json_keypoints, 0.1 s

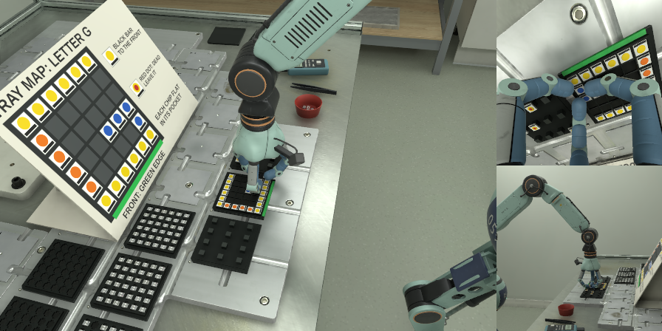R 507 -120 6, 0 0 -100, 97 25 0, 15, tips 0 -16 133, 13 8 133, -14 8 133. Base. Camera 508 445 606, 3 -71 -70, -100 1 -5
{"arm": {"points": [507.0, -119.6, 126.2, 490.3, -124.6, 6.2, 524.2, -115.7, 6.2], "thumb": [0.0, -15.8, 132.6], "index": [13.2, 7.6, 132.9], "middle": [-13.6, 7.7, 132.7]}, "base": [0.0, 0.0, 0.000]}

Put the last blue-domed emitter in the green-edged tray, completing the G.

{"arm": {"points": [507.0, -119.6, 132.2, 489.9, -124.7, 12.2, 524.6, -115.6, 12.2], "thumb": [0.0, -15.4, 132.6], "index": [13.3, 7.5, 132.9], "middle": [-13.6, 7.6, 132.7]}}
